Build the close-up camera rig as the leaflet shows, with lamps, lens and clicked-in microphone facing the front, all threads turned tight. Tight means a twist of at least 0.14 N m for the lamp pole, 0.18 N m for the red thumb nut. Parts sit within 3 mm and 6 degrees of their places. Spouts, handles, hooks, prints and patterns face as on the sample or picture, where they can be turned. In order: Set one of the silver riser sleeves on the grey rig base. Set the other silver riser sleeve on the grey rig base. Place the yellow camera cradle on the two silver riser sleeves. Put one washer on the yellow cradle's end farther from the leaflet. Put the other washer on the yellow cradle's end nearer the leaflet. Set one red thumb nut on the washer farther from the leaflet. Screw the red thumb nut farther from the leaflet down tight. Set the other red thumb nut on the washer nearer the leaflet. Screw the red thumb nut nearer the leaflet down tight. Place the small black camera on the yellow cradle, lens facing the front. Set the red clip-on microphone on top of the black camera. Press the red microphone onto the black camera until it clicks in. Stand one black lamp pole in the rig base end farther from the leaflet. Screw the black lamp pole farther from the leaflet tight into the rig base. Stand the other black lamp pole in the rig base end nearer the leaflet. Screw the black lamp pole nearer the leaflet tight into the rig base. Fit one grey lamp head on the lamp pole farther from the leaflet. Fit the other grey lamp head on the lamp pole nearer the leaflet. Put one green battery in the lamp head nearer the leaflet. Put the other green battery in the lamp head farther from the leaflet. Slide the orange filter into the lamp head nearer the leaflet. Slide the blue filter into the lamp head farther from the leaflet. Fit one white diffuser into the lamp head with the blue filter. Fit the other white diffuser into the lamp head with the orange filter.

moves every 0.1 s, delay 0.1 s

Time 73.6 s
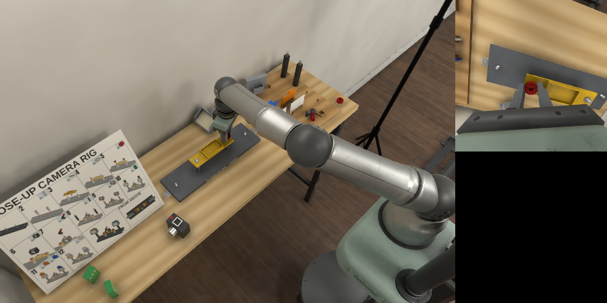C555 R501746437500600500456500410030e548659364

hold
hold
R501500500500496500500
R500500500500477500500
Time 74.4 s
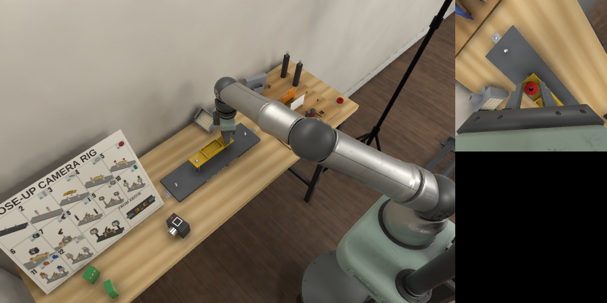C555 R501746437500600500530500405035e550655368

R500500499500447500500
R500500500500447500500e507492509
R500500500500447500500
R500500500500446500500
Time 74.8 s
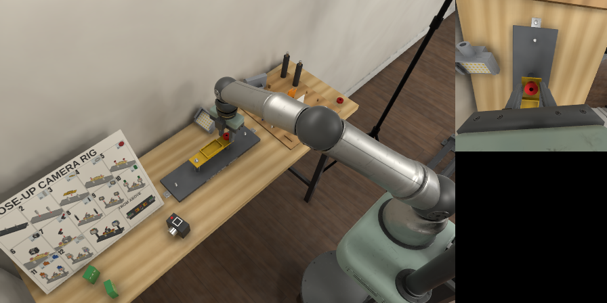C555 R501746437500600500590500457035e554651372

R500499500499446500500
R501500500499447500500e507493511
R500500500500447500500
R500500500500447500500
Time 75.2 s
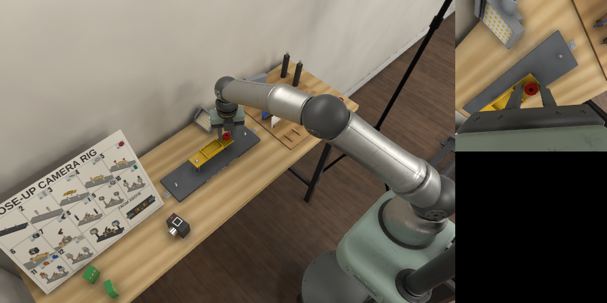C555 R502746436500600499593500537035e557648377

R501500500500447500500
R501500500500447500500
R500500500500446500500
R500500501500446500500e506498511
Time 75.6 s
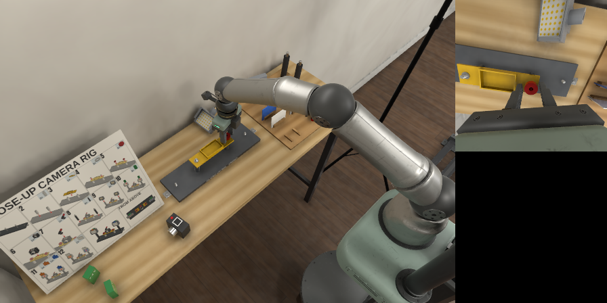C555 R502746437500600500536500593035e561645384

R500500500500447500500
R500500499500447500500
R500500501500447500500
R500500501499447500500
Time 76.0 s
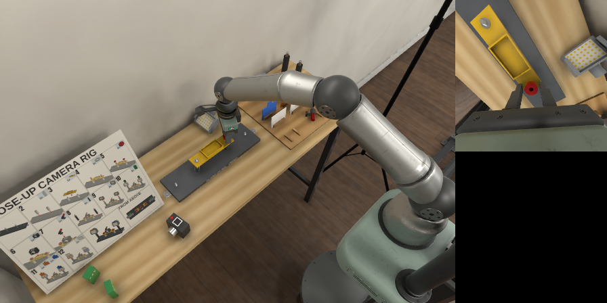C555 R502746437501600500456500590035e565644389

R500500500500447500500
R500500500500447500500
R500500500500447500500e507500511
R500500500500447500500
